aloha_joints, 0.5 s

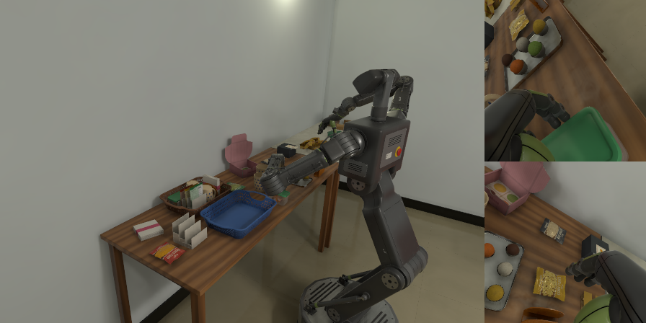R joints -21 127 21 128 78 -46 68, 433 -269 315, 0 0 -100, 100 0 0, 96, tips 15 -12 123, 21 106 124, 4 106 125, -13 107 122, -28 104 102. L joints 44 49 -63 110 64 -58 -20, 422 141 74, 8 13 -99, -32 94 10, 72, tips 15 -3 125, 23 -90 125, 7 -90 125, -10 -42 58, -22 -41 53. Torso joints 465. Base. Camera -585 1319 830, 70 -62 -36, -66 -75 2
[0.764, 0.856, -1.104, 1.927, 1.111, -1.013, -0.358, 0.75, 0.015, -0.003, 0.125, 0.023, -0.090, 0.125, 0.007, -0.090, 0.125, -0.010, -0.042, 0.058, -0.022, -0.041, 0.053, -0.358, 2.217, 0.361, 2.242, 1.369, -0.794, 1.193, 1.00, 0.015, -0.012, 0.123, 0.021, 0.106, 0.124, 0.004, 0.106, 0.125, -0.013, 0.107, 0.122, -0.028, 0.104, 0.102, 0.465, 0.000, 0.000, 0.000]

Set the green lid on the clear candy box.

[0.755, 0.878, -1.087, 1.891, 1.189, -0.975, -0.428, 0.59, 0.014, -0.010, 0.125, 0.023, -0.087, 0.125, 0.007, -0.087, 0.125, -0.010, -0.042, 0.059, -0.021, -0.041, 0.053, -0.358, 2.217, 0.361, 2.243, 1.369, -0.794, 1.193, 1.00, 0.015, -0.012, 0.123, 0.021, 0.106, 0.124, 0.004, 0.106, 0.125, -0.013, 0.107, 0.122, -0.028, 0.104, 0.102, 0.465, 0.000, 0.000, 0.000]
